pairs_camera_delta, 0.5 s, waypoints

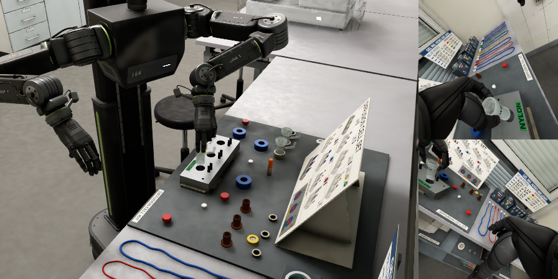R -318 56 1052, -3 84 54, 82 33 -47, 81, tips 13 -10 103, 18 89 104, 3 90 105, -11 90 102, -24 88 86. L -26 16 1222, -2 84 55, -8 -54 83, 30, tips 13 -18 104, 20 -60 105, 6 -61 105, -8 -35 47, -18 -35 43. Base. Camera 1602, 3 -84 -54

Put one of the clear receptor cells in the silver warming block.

R: position x=+0 y=+0 z=+0 thumb thumb_x=+0 thumb_y=+0 thumb_z=+0 | L: position x=-2 y=+10 z=+5 rotation rx=-0.3 ry=-0.1 rz=+0.1 grip=-15 thumb thumb_x=+1 thumb_y=-20 thumb_z=-5 index index_x=-1 index_y=+10 index_z=-2 middle middle_x=+0 middle_y=+10 middle_z=-3 ring ring_x=+0 ring_y=+0 ring_z=+0 little little_x=+0 little_y=+0 little_z=+0 | base forward=+0 left=+0 turn_left=+0.0
